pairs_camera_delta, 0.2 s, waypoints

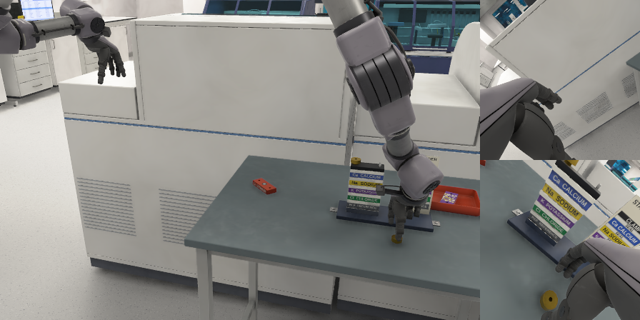R 408 176 1109, 1 93 38, 21 -37 90, 62, tips 14 8 124, 24 85 125, 5 85 125, -11 40 66, -27 38 59. L -409 -264 1348, 1 92 38, -27 37 -89, 96, tips 15 12 123, 26 -105 124, 5 -106 125, -16 -106 122, -40 -102 103. Base. Camera 628, -1 -92 -38

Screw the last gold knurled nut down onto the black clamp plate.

R: position x=+2 y=+6 z=-8 rotation rx=+0.1 ry=-0.1 rz=+0.0 grip=+1 thumb thumb_x=+0 thumb_y=-1 thumb_z=+0 index index_x=+0 index_y=+0 index_z=+0 middle middle_x=+0 middle_y=+1 middle_z=+0 ring ring_x=+0 ring_y=+0 ring_z=+0 little little_x=+0 little_y=+0 little_z=+0 | L: position x=+0 y=+0 z=+0 | base forward=+0 left=+0 turn_left=+0.0
